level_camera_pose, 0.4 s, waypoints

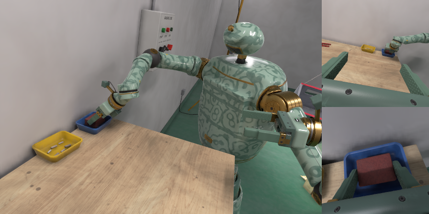R -206 457 828, -61 76 22, 33 -1 94, 72. L 261 228 497, -94 13 31, 31 1 95, 110. Camera 1404, 6 40 91, 99 -15 0
R448614457439576522533499594072 L565557374406513531531501595110

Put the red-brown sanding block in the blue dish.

R448618457439577521532500595069 L565557374406513530531501595110
